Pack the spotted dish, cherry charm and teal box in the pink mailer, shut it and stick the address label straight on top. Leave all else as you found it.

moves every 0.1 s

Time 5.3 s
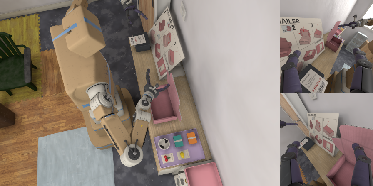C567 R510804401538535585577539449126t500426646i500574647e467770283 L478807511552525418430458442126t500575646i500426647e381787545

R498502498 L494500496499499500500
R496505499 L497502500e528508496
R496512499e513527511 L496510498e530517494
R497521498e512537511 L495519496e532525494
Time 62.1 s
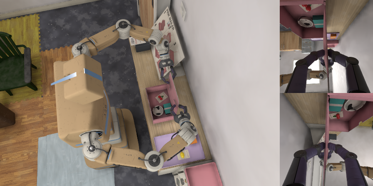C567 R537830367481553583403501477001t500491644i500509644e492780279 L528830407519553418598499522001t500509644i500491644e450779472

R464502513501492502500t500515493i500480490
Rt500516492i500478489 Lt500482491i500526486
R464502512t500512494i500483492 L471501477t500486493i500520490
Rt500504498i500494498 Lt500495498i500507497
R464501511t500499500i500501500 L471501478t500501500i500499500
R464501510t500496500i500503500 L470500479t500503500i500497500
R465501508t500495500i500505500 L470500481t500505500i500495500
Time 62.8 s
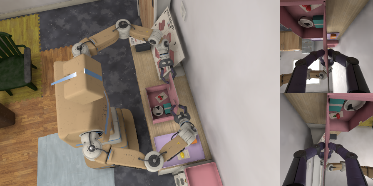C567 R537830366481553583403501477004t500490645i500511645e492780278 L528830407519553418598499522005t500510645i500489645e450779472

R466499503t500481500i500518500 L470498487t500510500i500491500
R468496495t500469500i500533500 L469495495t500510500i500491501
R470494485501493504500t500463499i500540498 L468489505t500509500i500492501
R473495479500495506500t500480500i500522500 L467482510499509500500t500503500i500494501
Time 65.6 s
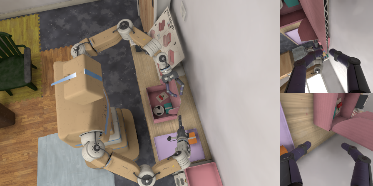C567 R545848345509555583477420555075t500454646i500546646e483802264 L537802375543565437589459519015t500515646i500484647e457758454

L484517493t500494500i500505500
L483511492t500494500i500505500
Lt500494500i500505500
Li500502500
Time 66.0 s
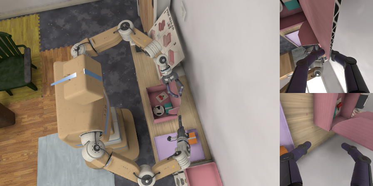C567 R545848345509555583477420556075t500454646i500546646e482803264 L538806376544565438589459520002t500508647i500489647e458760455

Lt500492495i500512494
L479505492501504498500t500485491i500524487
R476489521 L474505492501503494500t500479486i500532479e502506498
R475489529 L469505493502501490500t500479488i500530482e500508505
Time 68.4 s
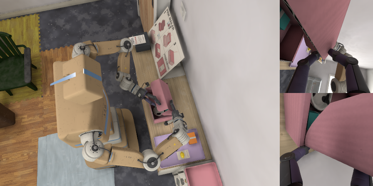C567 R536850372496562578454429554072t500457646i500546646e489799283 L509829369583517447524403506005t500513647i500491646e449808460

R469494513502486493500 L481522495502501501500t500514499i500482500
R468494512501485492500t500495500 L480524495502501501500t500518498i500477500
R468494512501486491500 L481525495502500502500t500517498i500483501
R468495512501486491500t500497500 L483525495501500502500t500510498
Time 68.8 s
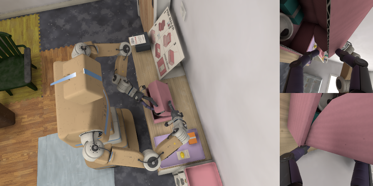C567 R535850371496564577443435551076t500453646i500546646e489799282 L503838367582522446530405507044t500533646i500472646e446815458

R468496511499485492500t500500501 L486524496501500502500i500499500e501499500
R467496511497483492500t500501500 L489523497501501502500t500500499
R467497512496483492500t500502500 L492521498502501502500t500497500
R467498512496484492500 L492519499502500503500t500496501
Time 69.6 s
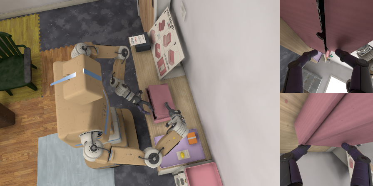C567 R533853371495575566424454546076t500454646i500546647e491793286 L497855366578531446543410511042t500529645i500471646e442821456

R471498510497489495500 L493510497501500501500
R472498510498490496500 L494506498500501500500t500502502
R472498511498491497500t500504500i500493500 L495504498
R473497511499491498500t500508500i500487499 L496503498501501499500t500504501
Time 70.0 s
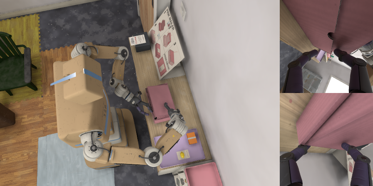C567 R532853371496578563421459546075t500453646i500546647e491792286 L495858366577533446546412512039t500527646i500471646e441822456

R473497510t500510500i500485499 L497501498501500499500t500505501
Ri500487499
Rt500507499i500492499 Lt500506501
Rt500505500i500496500
R473498510t500503500i500499500 L497499499t500497501i500504500
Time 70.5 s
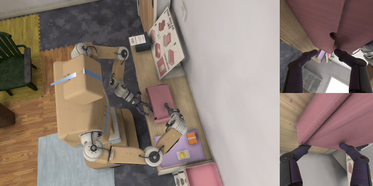C567 R532853371496578562420460545068t500455646i500540646e491792287 L495859366577534446546412511040t500527646i500471646e441822456

R473499510499491498500i500500501 L491498504t500496500
R473499510497490497500t500503500i500501500 L485497513501501497500t500495500i500504500e502488516
R473499511497491496500t500501500 L484497527500503494500i500504500e492488531
R473499511497491495500t500501500 L487497540499504491500i500504500e481486545
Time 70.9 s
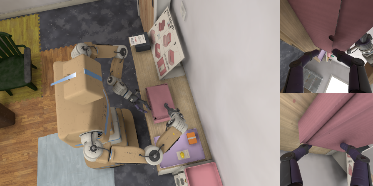C567 R532853371497580560418464545069t500457646i500542646e492791288 L492858372577532445544411511031t500522646i500475646e438822462

R473500511495491494500 L488499548500506489500t500497499i500504499e473482552
R474501511494491494500 L488500551500508488500t500491497i500512497e473476549
R475501510494491494500 L484501550500509488500t500498499i500503499e472474544
R476501509494492494500 L480502549500510489500t500495499i500508498e473474536
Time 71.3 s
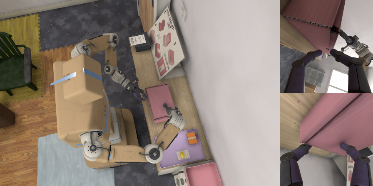C567 R532855371502585553415474545068t500457646i500542646e492789290 L486857392576521438531405506016t500516644i500484644e422816482

R477502508494494494500 L476503548499510491500t500505502i500495502e472476530
R478502508495494495500 L475503547498509492500e474480523
R480502507496495495500 L476504547497507493500
R481503506497496496500 L479504547496505494500
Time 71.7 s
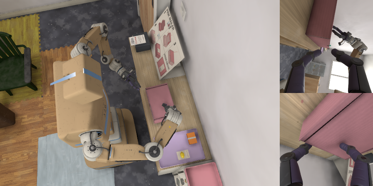C567 R531855371508588546413484546067t500457646i500541645e492788291 L476857413570511429521402505024t500521646i500480646e406807493

R482504505498496497500 L483504548496503494500
R482504505500495499500 L485505550496500493500
R482504504503492502500 L487506549497497494500
R482501503506489506500 L488507548499495494500
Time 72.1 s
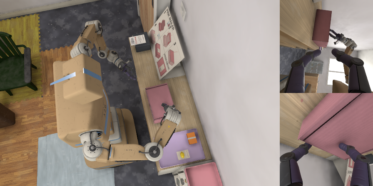C567 R531855372507588547412484544066t500456646i500538645e492788291 L470859434570502429512401510026t500521646i500479646e397805496

R479493501508485509500 L488507549500493495500
R477482502510483508500 L488506548500492495500
R477471505509483499500t500497500i500505501 L487505547501492496500
R474468508506482490500i500504500 L486505548502492496500e485521489
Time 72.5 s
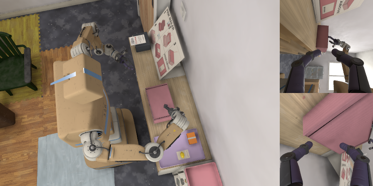C567 R533851370494583556410471533067t500457646i500541646e493786289 L465861453576498435506401510026t500521646i500479646e390809494

R472478510504480483500i500504500 L485503547503491497500e481521489
R474490510504479480500 L484502548503490498500e482521487
R478496509504479479500 L484500548503491498500e485522485
R481497507504480479500 L483498548503491498500e486523484
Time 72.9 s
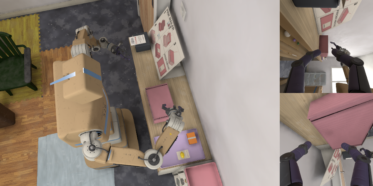C567 R531843371504579561401497511074t500454646i500545647e492785281 L458861475583499444502400504026t500521646i500479646e379814490

R484497505505481479500 L482494549503491498500e488519485
R487496504505482479500 L482491547502491499500e492514488
R489497503504483478500 L485491539501492499500e498509493
R490498503504484479500 L489492528500494498500
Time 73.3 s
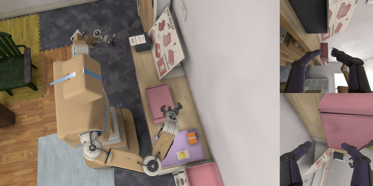C567 R530842372513572568404527489074t500454646i500545646e490788274 L451858494588501452501400500026t500521646i500479646e371819485

R492498502504486483500 L493495515
R494498501503490488500 L497498504500498499500
hold
R495500500501498498500
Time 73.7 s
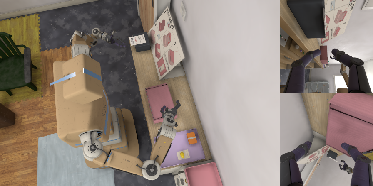C567 R530841372516567573414545477074t500454646i500545646e489789270 L449857498589500455500400500026t500521646i500479646e370819484

L497501499
hold
Rt500505500i500494500 L498500499t500495500i500505500
Rt500512500i500488500 L502500500
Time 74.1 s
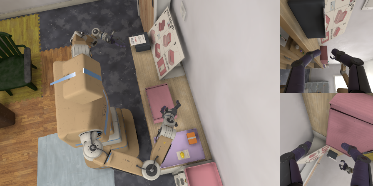C567 R530841372516566573414546477073t500455646i500545646e489790270 L449857499589500455500400500025t500520646i500479646e370820484

Ri500488500 L506500501t500495500
Rt500512500i500488500 L511500502t500495500i500505500
Rt500503499i500495499 L514500502t500495500i500505500
Rt500504500i500496500 L515499502t500495500
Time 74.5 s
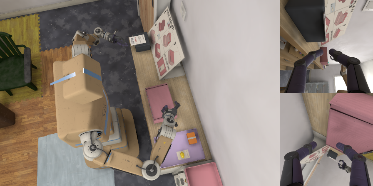C567 R530841372516566573414546477046t500468646i500532646e489790270 L455857500589500455500400500012t500514646i500485647e374820484

Rt500504499i500495499 L512499502t500495500i500505500
Rt500509498i500490498 L510499501t500495500i500505500
Rt500502500i500497500 L509500500t500495500i500505500
Rt500498501i500502501 L507500500t500495500i500505500
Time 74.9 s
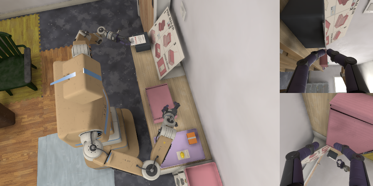C567 R530841372516566573414546478033t500474645i500525645e489790270 L460857501589500455500400500000t500508646i500491647e378820485

Rt500496501 L504500499t500497500i500505500
Ri500503501 L501500499500500500500t500497498i500505498
L501499498t500492496i500510495
L500497498t500489494i500515492
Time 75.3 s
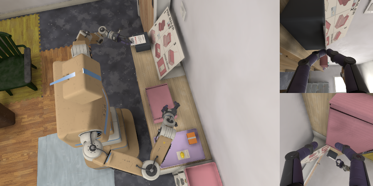C567 R529841372516566573414546477042t500471646i500529647e489790270 L462857501589500455500400500000t500507646i500493646e379820486

R496501500 L499493499i500514493
L499484499
L499474499i500514493
L498467496
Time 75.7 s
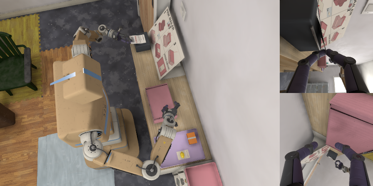C567 R530841373516566573414545477042t500471646i500529647e489790270 L463850502589500455500400500000t500506645i500494645e377814490

R495500499 L498465490500500501500
L503472475500500503500
L509483460499500505500
L513490450499500506500
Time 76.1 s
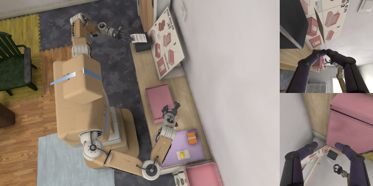C567 R530841372516566573414545478042t500471646i500529647e489790269 L466839493590503456504400501000t500506645i500494645e377790499

L514494445499501506500
L514496444499501506500
L514495443500502506500
L515494442500502506500
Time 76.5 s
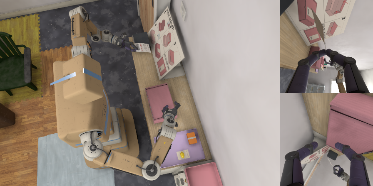C567 R530841372516566573414545478042t500471646i500529647e489790270 L475837472590510457513401504000t500506645i500494645e379780501

L514495442499502507500
L514495443499502507500
L514494443499502506500
L515494444500502506500
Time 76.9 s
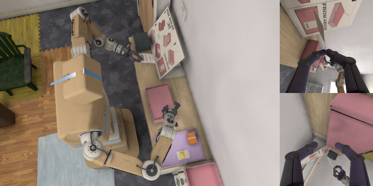C567 R530841372516566573414545478042t500471646i500529647e489790270 L483835449588518457523403506000t500506645i500494645e380784500

L515494445500502506500
L516493444499501506500
L516493444499501505500
R493500501500499500500 L517494445499501505500
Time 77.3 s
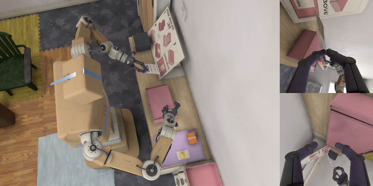C567 R530841372516566573414545478042t500471646i500529647e489790270 L492833428586525456532405508000t500506645i500494645e386803497

L517494443499500506500
L516496445499500506500
L515498446499500505500
L513502447500501504500
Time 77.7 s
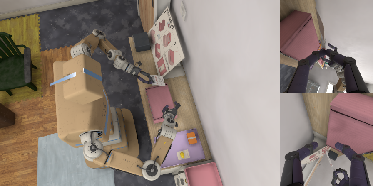C567 R530841372516566573414545478042t500471646i500529647e489790270 L500831406584531455539409510000t500506645i500494645e405822484

L511507449500501503500
L508512452
L505515453
L503514462e522512464
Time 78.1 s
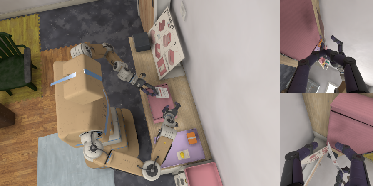C567 R531841372516566573414545478042t500471646i500529647e489790270 L506834386582534454543410510000t500506645i500494645e417834466

L501510474
L499507486
hold
hold
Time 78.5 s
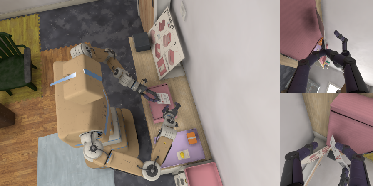C567 R531841372516566573414545478042t500471646i500529647e489789270 L508837379582534454543410510000t500506645i500494645e419836460

hold
L497504498
L497507498
L496510498500500500500
